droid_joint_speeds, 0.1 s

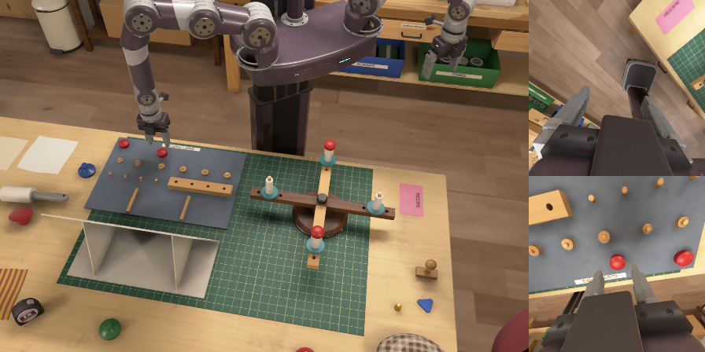R joints 103 71 -5 112 -4 2 -64, -18 -530 81, 0 1 -100, -57 -82 -1, 49. L joints 35 2 31 121 0 27 -35, 284 344 314, 0 0 -100, 0 -100 0, 94. Torso joints 949. Base. Camera 1168 -665 1311, -57 25 -78, 42 91 -1

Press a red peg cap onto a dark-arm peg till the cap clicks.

[0.02, 0.13, 0.04, -0.11, -0.12, -0.05, 0.09, 0.48, 0.00, 0.00, 0.00, 0.00, 0.00, 0.00, 0.00, 0.00, -0.001, 0.000, 0.000, 0.00]
